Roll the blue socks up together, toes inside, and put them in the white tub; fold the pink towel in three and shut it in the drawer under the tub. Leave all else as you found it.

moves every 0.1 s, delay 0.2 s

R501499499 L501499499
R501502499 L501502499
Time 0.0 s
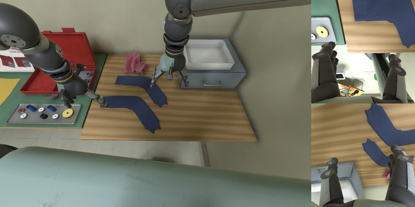C558 R518599340501600500401501512126t500425645i523574647m500574647r477574647e579506305 L430606321500600500599500489126t500576645i523426647m500426647r477426647e370518281

R501509499e499510501 L501509499e501509501
R501516498e499518500 L501515499e501517501
R501518499e499520500 L500517499e501520500
R501513499e499516500 L500514499e501515500
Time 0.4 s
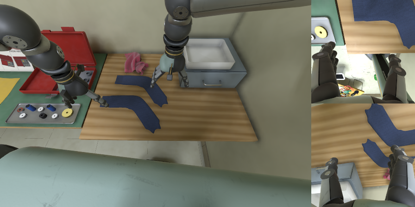C558 R518600341501600499401501512126t500425645i523574647m500574647r477574647e579505305 L430607321500600500599500489126t500576645i523426647m500426647r477426647e370517282

R501507498 L501507498e501508501
hold
hold
hold
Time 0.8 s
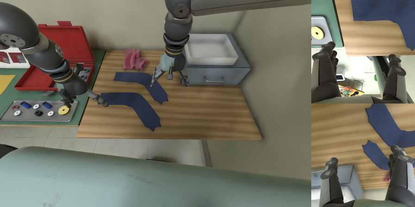C558 R518599340501600500401501512126t500425645i523574647m500574647r477574647e579506305 L430606321500600500599500489126t500576645i523426647m500426647r477426647e370518281

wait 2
Li500497499r500497499
Li500488494r500488494
Li500482490r500482490
Li500481489r500481489
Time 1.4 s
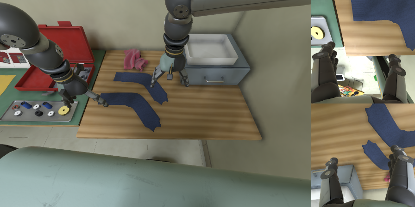C558 R518599340501600499401501512126t500425645i523574647m500574647r477574647e579506305 L430606321500600500599500489126t500576645i523425646m500426647r477425646e370518281

Li500486491r500486491
Li500490492r500490492
Li500492494r500492494
hold
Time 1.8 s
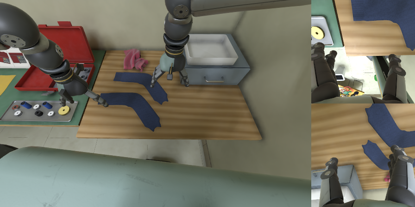C558 R518599340501600499401501512126t500425645i523574647m500574647r477574647e579506305 L430606321500600500599500489126t500576645i523405635m500426647r477405635e370518281

hold
Ri500504499r500504499
Ri500512494r500512494
Ri500518490r500518490
Ri500517490r500517490
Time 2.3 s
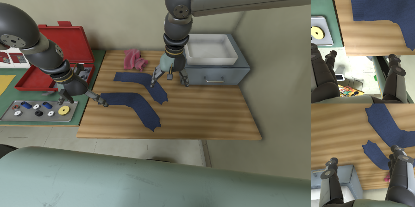C558 R518599340501600499401501512126t500425645i523576646m500574647r477576646e579506305 L430606321500600500599500489126t500576645i523397629m500426647r477397629e370518281

Ri500514491r500514491
Ri500511492r500511492
Ri500509493r500509493
hold
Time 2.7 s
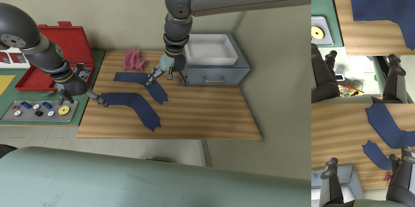C558 R518599340501600499401501512126t500424645i523594636m500574647r477594636e579506305 L430606321500600500599500489126t500576645i523397629m500426647r477397629e370518281

hold
B500506499
B500519496
B499534493
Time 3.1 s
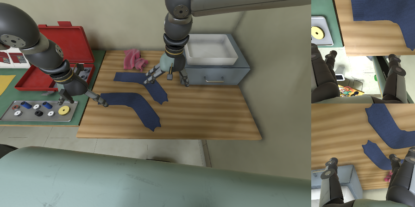C558 R518599340501600499401501512126t500424645i523603629m500574647r477603629e578506305 L430606321500600500599500489126t500576645i523397629m500426647r477397629e369518282

B499545492
B499550491
B499547491
B499538493
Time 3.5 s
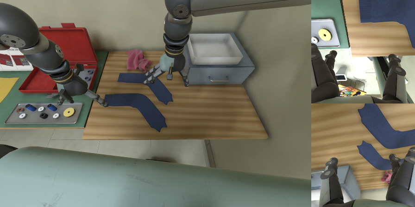C558 R517599340500600500401501512126t500424645i523603629m500574647r477603629e576506305 L430606321500600500599500489126t500576645i523397629m500426647r477397629e367518282

B500524496
hold
hold
hold
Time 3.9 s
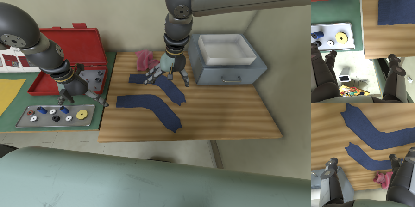C558 R519599340501600499401501512126t500424645i523603629m500574647r477603629e582506305 L432606321501600500599499489126t500576645i523397629m500426647r477397629e373518282

hold
hold
hold
hold
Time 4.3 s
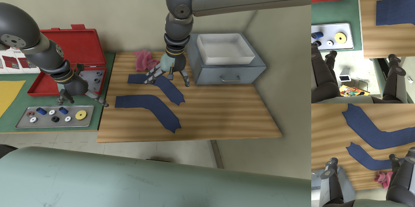C558 R518599340500600500401500512126t500424645i523603629m500574647r477603629e578506305 L430606321500600500599500489126t500576645i523397629m500426647r477397629e369518282

hold
hold
hold
R503505501500504500500t500502500m500498500e499499500 L505499508500488500500t500498500m500502500
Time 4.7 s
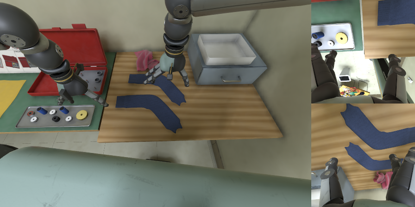C558 R518599340501600499401501512126t500424645i523603629m500574647r477603629e579506305 L430606321500600500599500489126t500576645i523397629m500426647r477397629e371518281

R506510503500509500500t500505500m500495500e500499499 L509499517500476500500t500495500m500506500
R509512504500511501500t500508500m500492500e503503501 L511499520500472500500t500492500m500509500
R510513504501511501500t500510500m500490500 L512499520500471500500t500490500m500510500
R508512503501510501500t500510500m500490500 L512499519500471501500t500490500m500510500
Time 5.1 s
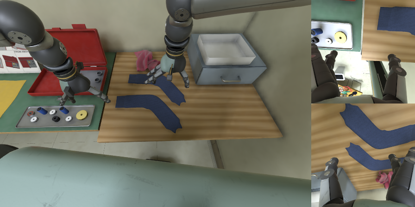C558 R519601341501600499402501518126t500427645i523603629m500571647r477603629e579506305 L432606325500600500600500507126t500573645i523397629m500429647r477397629e373516285

R508512503501510500500t500509500m500489500 L511499519500472501500t500491500m500510500
R508512503501511500500t500507499m500489499 L511499520501472500500t500493500m500511500
R508512503500511500500t500506499m500489499 L511499519501472500500t500494500m500511500
R508511504500510501500t500506500m500490500 L511499519501472500500t500494499m500511500e516495515
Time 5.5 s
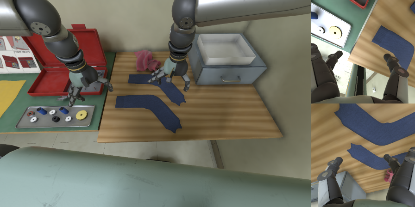C558 R523608343500600500407500536100t500439646i523603629m500557647r477603629e582511306 L437606335500600500585500553100t500561646i523397629m500443647r477397629e381513294

R508512504501510501500t500507500m500490500 L511499519500472500500t500493499m500511500
R508512503501510501500t500508500m500489500 L511499519500471500500t500492499m500511500
R508512503500510500500t500509500m500488500 L511499520501472500500t500492500m500512500
R508512503500510500500t500509499m500488500 L511500520501472500500t500491500m500512500
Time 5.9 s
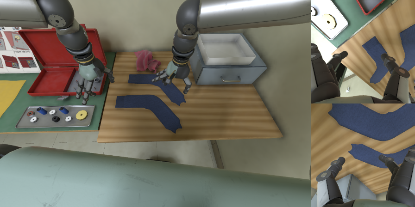C558 R526614345499600501414499550081t500446645i523603629m500544646r477603629e585515308 L442606344500600499555500584079t500554645i523397629m500456647r477397629e388511301

R508512503501510501500t500509500m500488500 L511501519500472500500t500491500m500512500
R508512504501511501500t500509500m500490500 L512502520500472500500t500491500m500505500e520501517
R508511504500511500500t500509500m500495500 L512505520500472501500t500491500m500505500
R508512503500510500500t500510500m500496500 L512507521500472500500t500490500m500504500
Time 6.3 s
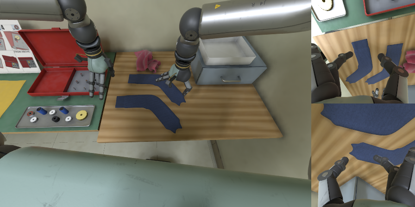C558 R529619347499600501423498563057t500455645i523603629m500530647r477603629e588520308 L447607353500600499514501599057t500545645i523397629m500470647r477397629e395512307

R508512503501510501500t500511500m500498500 L511510521500471500500t500489500
R507512503501510501500t500512500 L511512521501471500500t500488500
R506511503500510500500t500507499i500499501m500488497r500499501 L512513521501472500500t500493498i500501501m500513496r500501501
R506511502500511500500t500501500i500499500m500499500r500499500 L512514522500472499500t500499500i500501500m500501500r500501500
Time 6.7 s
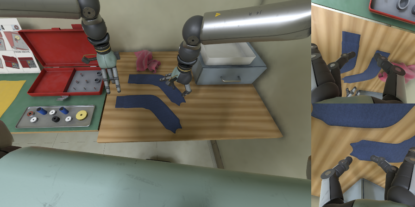C558 R532624349499600502432498574044t500465645i523603629m500526646r477603629e589523309 L451610361500600499476501597044t500535645i523397629m500474647r477397629e400515312

R505511502501510501500t500502500m500502501 L512515522500472499500t500498500i500500499r500500499
R504511501501507501500t500502500i500501499r500501499 L512515522500472500500t500498500i500499499r500499499e523514515
R504510501500504500500t500503500i500502498r500502498 L512514522500472500500t500497500
R504510500m500501500 L512514522501472500500
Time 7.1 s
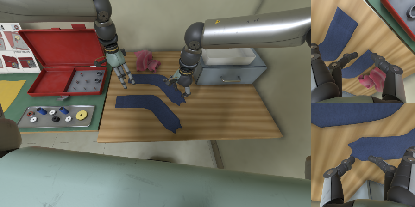C558 R534630351498600503446497584035t500471645i523599632m500523646r477599632e591529310 L457618373502600499434502575034t500529645i523399630m500477647r477399630e410522321

R502510500i500504496r500504496 L512515521501472500500m500499500
R501510500i500504496r500504496 L512515521500472500500
R501509500i500503498r500503498 L511515521500472500500
R501509499 L510517519501473500500
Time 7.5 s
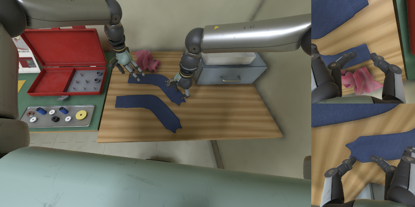C558 R536634351499600502448497585034t500473645i523599632m500525647r477599632e591531310 L462624381503600499411503545034t500527645i523397629m500476647r477397629e417528325

R500509498i500503497r500503497 L509518516501476499500
R500509498 L506520510501486499500
R500508499 L503523504
R500508499 L501525501500500500500
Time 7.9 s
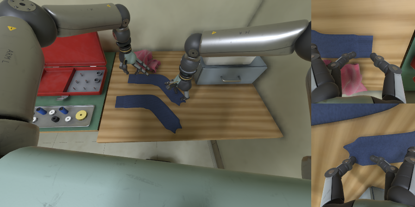C558 R536639351498600502448497585034t500473645i523601630m500525647r477601630e590533311 L466631390504600500400504506034t500527645i523397629m500475647r477397629e427537329

R500510499 L500523500500500500500
L501514499
R500510500 L501513498
Rt500499501
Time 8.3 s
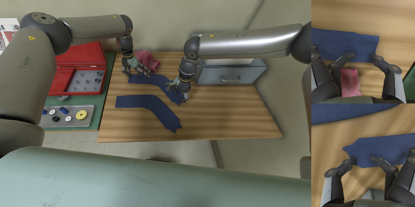C558 R536641352499600503448497585034t500474644i523603629m500525647r477603629e590535312 L467640393503600500400503501033t500526644i523397629m500475647r477397629e431543331

Lt500499500i500501501m500505499r500501501
R500509500t500498501m500499500 L500512499t500492499i500505504m500514496r500505504
R499506501m500495500 L501508499t500481494i500506505m500529488r500506505
R498503502 L504503498t500472489i500506505m500539478r500506505
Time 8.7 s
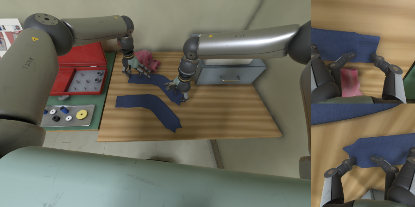C558 R536641353499600502447498585034t500474644i523603629m500525646r477603629e589536313 L467640394503600501400503501032t500527643i523398629m500477646r477398629e432544332

R498503502t500498501 L505501498t500472488i500506505m500534479r500506505
R499503501m500496501 L504499498t500478491i500506505m500526485r500506505e502496500
R499503501m500496501 L503499498t500478490i500507505r500507505e504498500
R498503502t500499500m500496500 L504500498t500477489i500507504m500528482r500507504
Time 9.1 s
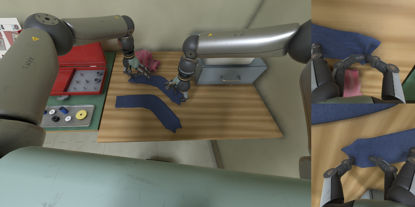C558 R535640352499600502447498585032t500471644i523603629m500520646r477603629e589535312 L468641392503600500400503502000t500514640i523404635m500497638r477404635e432543331

R498503502m500495500 L504501498t500475487m500529480
R498503502m500495500 L504501498i500505503m500530480r500505503
R498503502t500499500m500495500 L504501498i500507504r500507504
R498503502m500495500 L504501498i500507504m500530479r500507504
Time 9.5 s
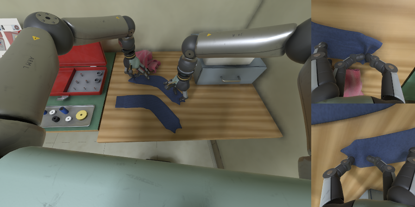C558 R534641354499600502448498585028t500469644i523603629m500515647r477603629e587536313 L470641392504600500400504501000t500513642i523413640m500497640r477413640e433543331

R498503502m500495500 L504501498t500474486m500530478
R498502501t500499500m500495500 L503500498i500503501r500503501
R499502500m500495500 L502500498m500531478
Rm500495500 Li500502501r500502501
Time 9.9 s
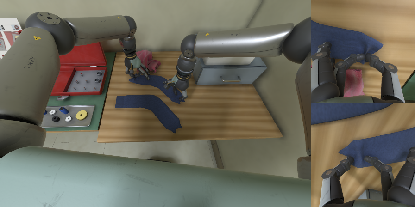C558 R534641355499600502448498585025t500467644i523603629m500509646r477603629e587536313 L471641392504600500400504502000t500513642i523419644m500497641r477419644e433543331

Rm500495500 Li500502501
Rt500500501m500495500
Rt500505500i500499501m500493497r500499501 Lr500501500
Rt500519496i500495504m500476485r500495504 Lt500474485
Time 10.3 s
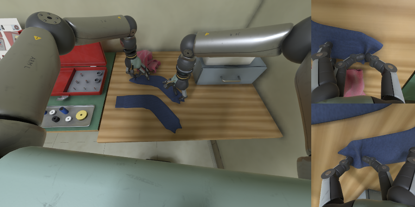C558 R533641355499600502447497585020t500466644i523603629m500503646r477603629e586536313 L472640392504600500400504502000t500513642i523422645m500497641r477421645e433543331

Rt500532489i500494505m500464470r500494505
Rt500532487i500494505m500466470r500494505
Rt500528488i500494505m500473476r500494505
Ri500494505r500494505
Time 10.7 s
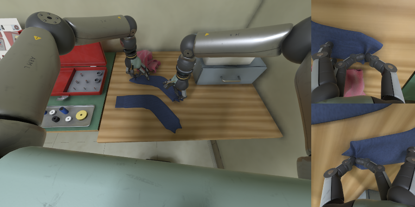C558 R533641355499600502447497585000t500476643i523599632m500488638r477599632e586536313 L472640392504600500400504502000t500513642i523422645m500497641r477422645e433543331

Ri500493505m500472475r500493505
Ri500493504r500493504
Ri500494504r500494504
Rt500527488i500494504r500494504
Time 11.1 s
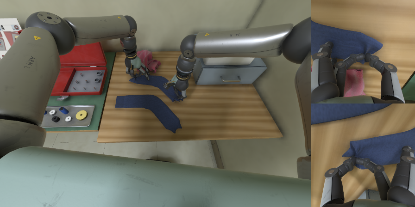C558 R533641355499600502448497585000t500477643i523591639m500488639r477591639e587536313 L472640392504600500400504502000t500513642i523422645m500497641r477422645e433543331

Ri500493504r500494504
R500493497i500497502r500497502 L500494497
R499478493e504485496 L499479492
R498466488i500499500r500501499 L497467486
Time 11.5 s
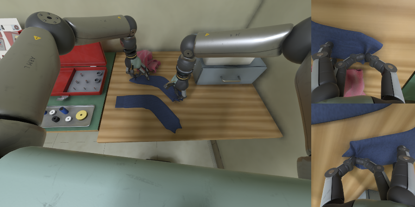C558 R533641355499600502448497585000t500477643i523583643m500488639r477584643e587535313 L472640392504600500400504502000t500513642i523422645m500497641r477422645e433542331

R496463481i500501499r500501499 L495464479
R496466476i500500499 L494466475e479476492
R496469475500500500500i500498501r500498501 L494469473e480473490
R497475480i500496502 L495475477e485478491
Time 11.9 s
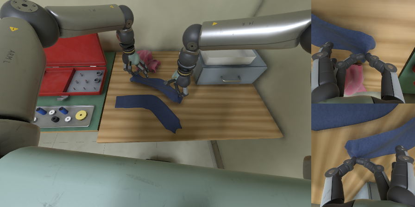C558 R532627349498600503447497585000t500477643i523583643m500488639r477584643e591526309 L470627385504600500400504502000t500513642i523422645m500497641r477422645e423532327

R499488489i500496502 L498487488
R500497497
Rr500499500
R500500500i500498500
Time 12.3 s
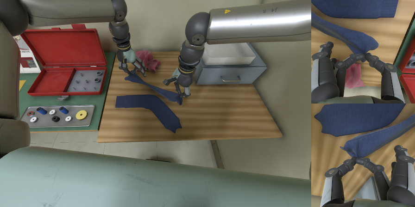C558 R531619343498600503448496585000t500477643i523580644m500488639r477582644e593522308 L468619379504600500400504502000t500513642i523422645m500497641r477422645e418526325

Rr500499500
Rr500497501
R500499497 L500498497
L500498497
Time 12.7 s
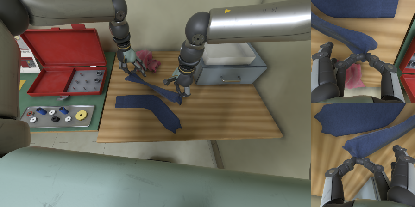C558 R531619342498600503448497585000t500477643i523577645m500488639r477581644e593522307 L468619378504600500400504502000t500513642i523422645m500497641r477422645e418526324

R500499498
hold
R500499499
hold
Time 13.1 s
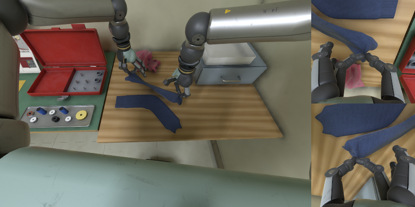C558 R531619342498600503448497585000t500477643i523577645m500488639r477578645e593522307 L468619378504600500400504502000t500513642i523422645m500497641r477422645e417526324

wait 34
Lm500532477
hold
Lt500474485
hold
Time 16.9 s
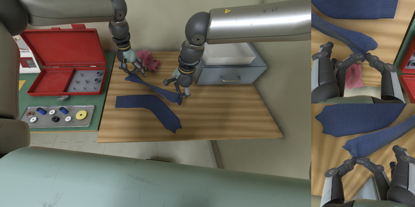C558 R531619342498600503448497585000t500477643i523577645m500488639r477578645e593522307 L468619378504600500400504502000t500513642i523422645m500497641r477422645e417526324

hold
Lt500473485
R499499491500498500500 L498499490500498500500
R496500477500494500500 L494499475500494500500m500533476
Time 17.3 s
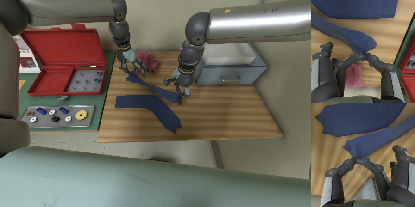C558 R531619342498600503448497585000t500477643i523577645m500488639r477578645e593522307 L468619378504600500400504502000t500512643i523422645m500497642r477422645e417526324

R493504468500494500500e502500499 L491503466501493500500
R491511467e499504502 L490511465
R490517469500499500500e496509505 L490518467t500473484
R491520472 L490520470
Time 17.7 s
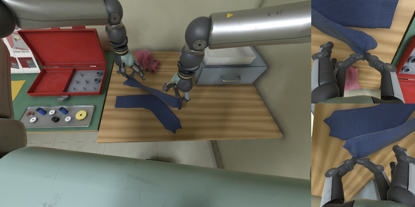C558 R529620334498600503443497582000t500477643i523577645m500488639r477578645e594522306 L466619369504600501400504495000t500512643i523422645m500496642r477422645e409526322

R492520474 L490520471
R492520474 L491519472499500500500
R493519475 L492518473
R495518479 L494517478
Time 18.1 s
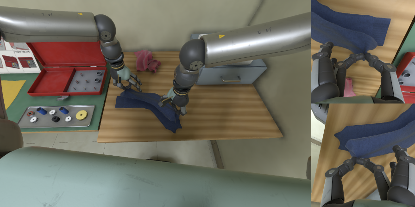C558 R525628322498600503442497581000t500477643i523577645m500488639r477578645e592527309 L461628356504600501400504494000t500512643i523422645m500496642r477422645e400531318

R500517485 L500516484
R507515492 L507513492
R510511497 L508508497e509503506
L505503499m500534475e507499504
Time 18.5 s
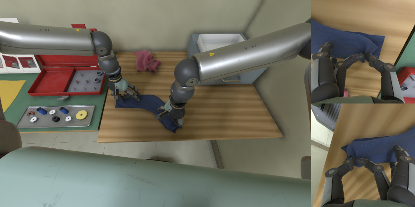C558 R523637313499600503442497581000t500477643i523577645m500488639r477578645e590534312 L460637347504600500400504494000t500512643i523422645m500496642r477422645e397537317

hold
hold
hold
hold
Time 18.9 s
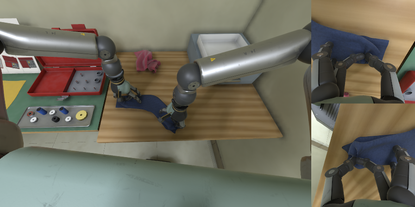C558 R525640313498600503442497581000t500477643i523577645m500488639r477578645e591535311 L461639347503600500400503494000t500512643i523422645m500496642r477422645e397536318

R501500500 L501499500
hold
L501500500
hold
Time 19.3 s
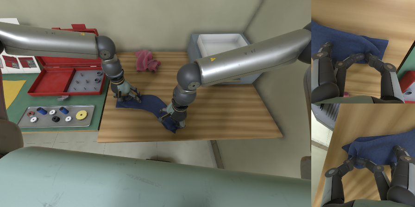C558 R525640313498600503442497581000t500477643i523577645m500488639r477578645e591535311 L461639347504600500400504494000t500512643i523422645m500496642r477422645e398536318

L500499499
hold
Rt500525489i500503499m500476479r500502499 Lt500476487i500498499m500530480r500498499
Rt500514496i500512494m500498496r500511494 Lt500491495i500488494m500511493r500489494
Rt500500501i500520489m500527506r500517490 Lt500509501i500480488m500487503r500484491
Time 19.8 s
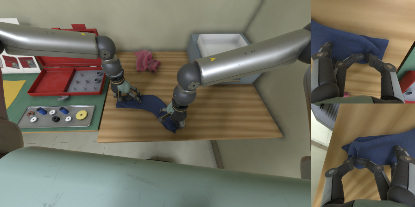C558 R525640313498600503442497581000t500477643i523577645m500488639r477578645e591535311 L461639347504600500400504494000t500512643i523422645m500496642r477422645e398536318

Rt500494502i500518489m500537507r500520487 Lt500515502m500478505r500481488
Rt500493502i500513491r500515489 Lt500517502i500488491m500475505r500484489
Ri500506495 Lt500511502i500492493m500485503
Rt500496501 Li500494495m500495501
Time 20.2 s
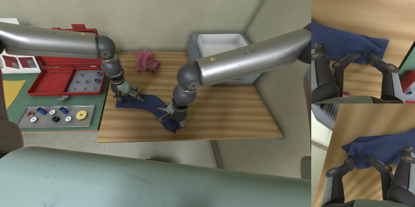C558 R525640313498600503442497581020t500477644i523597634m500514645r477597634e591535311 L461639347504600500400504494019t500520644i523404635m500483645r477405635e398536318

Ri500503497 Lm500499500
Ri500502498 Lt500502500
Rt500499500i500502498
Ri500503497
hold
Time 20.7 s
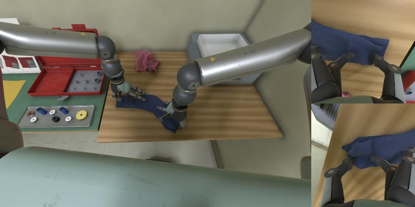C558 R525640313498600503442497581036t500472645i523600631m500525646r477602629e591535311 L461639347504600500400504494036t500528645i523397629m500474647r477397629e398536318

hold
R502491497i500504497 L498491499
R504482495e506485495 L495483499
R506476493i500502498 L493476498
R506472491 L491471498t500499500
R507467490 L490466499
